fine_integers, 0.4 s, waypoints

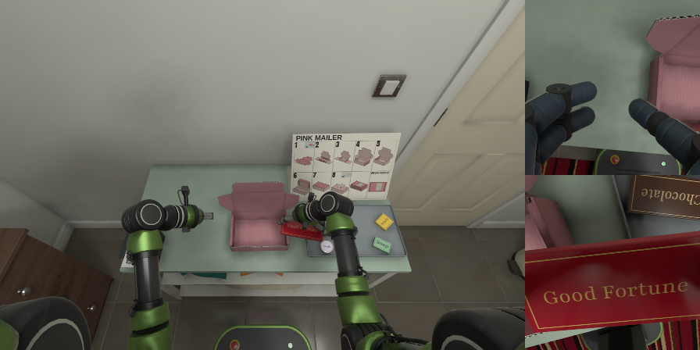R 506 -145 110, 7 -2 -100, -22 -98 0, 126, tips 0 -82 141, 12 82 141, -12 83 141. L 490 210 234, 44 1 -90, 2 -100 0, 26, tips 0 22 145, 12 -21 146, -12 -21 147. Base. Head 0 54. Camera 134 0 982, 57 0 -82, 0 -100 0
50562,-14496,10965,31121,-3470,1172,12610,0,-8188,14109,1151,8224,14145,-1152,8276,14088,48969,20989,23431,-30564,-290,-7005,2578,0,2179,14491,1151,-2092,14627,-1151,-2125,14654,0,0,0,-5,9486

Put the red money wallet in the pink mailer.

50961,-3326,10470,31354,21,1417,12610,0,-6304,14829,1151,6723,14732,-1152,6894,14667,48984,20991,23427,-30569,-288,-7007,2541,0,2206,14479,1152,-2083,14632,-1151,-2154,14633,4,-14,-3,-9,9488
